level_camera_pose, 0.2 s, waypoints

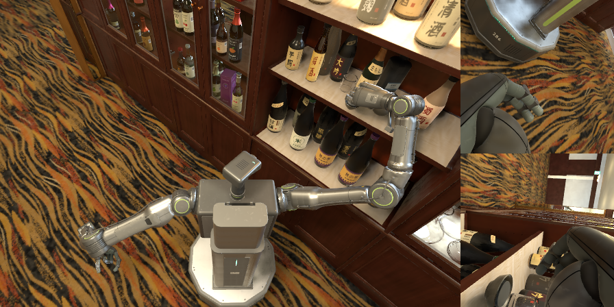R 567 747 890, 25 57 78, -95 -1 31, 39, tips 18 16 148, 18 94 149, 7 52 88, -12 48 79, -25 47 71. L -636 1583 412, 16 21 -97, -79 -56 -25, 70, tips 18 -12 148, 28 -99 149, 8 -99 149, -12 -48 78, -26 -46 71. Camera 2110, 2 79 62, 100 -3 0
R642687472525557578405499531039t500500500i500500500m500500500r500500500l500500500 L341896353516521403421444475070t500500500i500500500m500500500r500500500l500500500

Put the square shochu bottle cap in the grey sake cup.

R637687451525554580405501530040t500499500l500500499 Li500501500l501500500
